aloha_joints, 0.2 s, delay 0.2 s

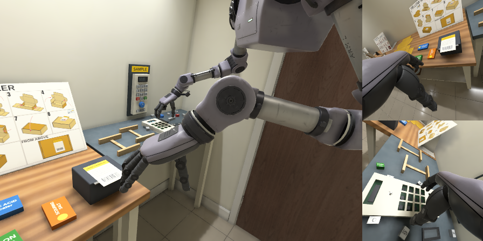R joints -29 51 100 71 -36 -38, 321 -462 83, -1 0 -100, 85 53 -1, 83, tips 15 -2 125, 25 95 126, 5 98 125, -11 40 67, -27 37 59. L joints -42 14 139 3 -60 12, 260 300 188, 0 0 -100, -100 0 0, 96, tips 15 12 123, 26 -105 124, 5 -106 125, -16 -106 122, -40 -102 103. Torso joints 698. Base. Camera 233 633 443, -1 -95 -32, -99 -4 13
[-0.732, 0.239, 2.427, 0.054, -1.044, 0.208, 1.00, 0.015, 0.012, 0.123, 0.026, -0.105, 0.124, 0.005, -0.106, 0.125, -0.016, -0.106, 0.122, -0.040, -0.102, 0.103, -0.499, 0.890, 1.751, 1.232, -0.633, -0.665, 0.87, 0.015, -0.002, 0.125, 0.025, 0.095, 0.126, 0.005, 0.098, 0.125, -0.011, 0.040, 0.067, -0.027, 0.037, 0.059, 0.698, 0.000, 0.000, 0.000]

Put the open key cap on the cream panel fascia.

[-0.731, 0.237, 2.427, 0.052, -1.045, 0.206, 1.00, 0.015, 0.012, 0.123, 0.026, -0.105, 0.124, 0.005, -0.106, 0.125, -0.016, -0.106, 0.122, -0.040, -0.102, 0.103, -0.601, 0.790, 1.741, 0.399, -0.487, 0.484, 0.62, 0.016, 0.019, 0.126, 0.024, 0.085, 0.127, 0.005, 0.086, 0.125, -0.011, 0.040, 0.064, -0.027, 0.037, 0.057, 0.698, 0.000, 0.000, 0.000]
